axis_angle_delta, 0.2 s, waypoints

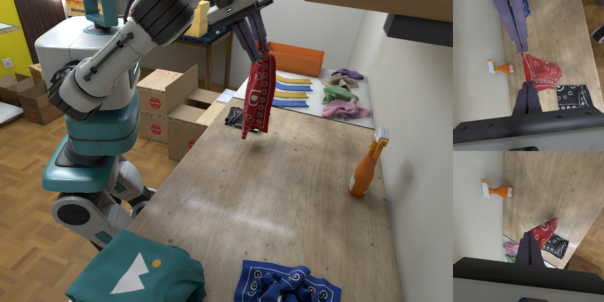R 494 -57 1204, 55 2 -83, -79 35 -51, 3. L 543 40 1201, 32 -50 -80, -76 37 -54, 2. Base. Camera 293 -884 1466, 14 80 -58, 99 -11 9

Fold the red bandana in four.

right position: 0.3 -1.0 0.5; rotation: -0.43 -0.69 -0.59 3.1; gripper: 0.1
left position: 0.5 0.1 0.9; rotation: -0.14 -0.95 0.27 1.6; gripper: 0.0
base: 0.0 0.0 0.0
